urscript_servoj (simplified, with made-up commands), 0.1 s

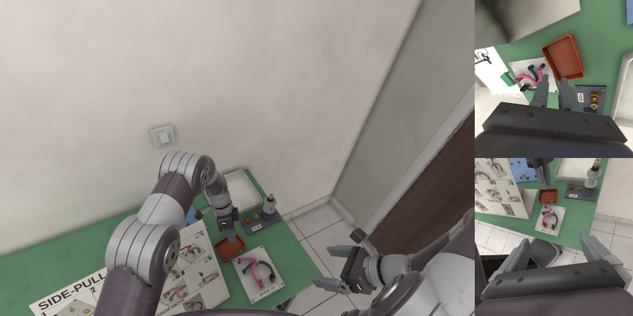R joints 53 6 35 133 64 43 14, 266 -234 256, 36 55 -75, 79 -61 -8, 94. L joints -15 58 16 80 26 43 -95, 430 24 97, -29 -23 -93, 95 0 -30, 23. Torso joints 813. Base. Camera 24 -1 892, 72 1 -70, 1 -100 0
right: servoj([0.9289, 0.1049, 0.6116, 2.3252, 1.1166, 0.7567, 0.2487])
right: rq_move(0)
left: servoj([-0.2560, 1.0101, 0.2726, 1.3959, 0.4472, 0.7503, -1.6558])
left: rq_move(192)
set_torso([0.813])
set_base([0.000, 0.000, 0.0000])

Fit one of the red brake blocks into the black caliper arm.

left: servoj([-0.2164, 1.0221, 0.2684, 1.3869, 0.4838, 0.7609, -1.5619])
